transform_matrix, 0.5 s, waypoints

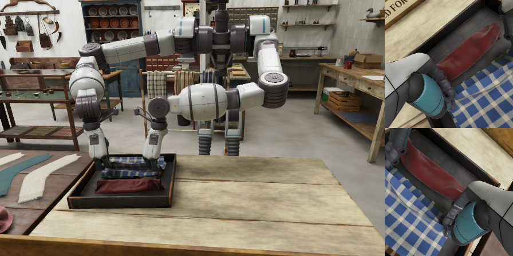R 576 -471 872, -46 -5 -89, 86 23 -46, 0, tips 22 50 152, 30 68 154, 6 66 152. L 574 -262 876, -45 -4 -89, -89 5 45, 0, tips 22 -50 151, 30 -68 154, 6 -66 152. Base. Camera 1499 11 1402, -93 -11 -36, -11 99 -2
right matrix: -0.228 0.858 -0.460 0.576 0.972 0.231 -0.049 -0.471 0.064 -0.458 -0.886 0.872; gripper: 0.000; thumb: 0.022 0.050 0.152; index: 0.030 0.068 0.154; middle: 0.006 0.066 0.152
left matrix: -0.021 -0.893 -0.449 0.574 -0.998 0.045 -0.045 -0.262 0.060 0.447 -0.892 0.876; gripper: 0.000; thumb: 0.022 -0.050 0.151; index: 0.030 -0.068 0.154; middle: 0.006 -0.066 0.152
base: 0.000 0.000 0.000

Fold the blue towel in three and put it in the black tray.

right matrix: -0.225 0.845 -0.486 0.586 0.972 0.227 -0.056 -0.470 0.062 -0.485 -0.872 0.867; thumb: 0.024 0.068 0.145; index: 0.029 0.054 0.148; middle: 0.006 0.063 0.151
left matrix: -0.019 -0.880 -0.474 0.583 -0.998 0.049 -0.050 -0.260 0.068 0.472 -0.879 0.870; thumb: 0.023 -0.067 0.144; index: 0.029 -0.055 0.149; middle: 0.006 -0.064 0.151
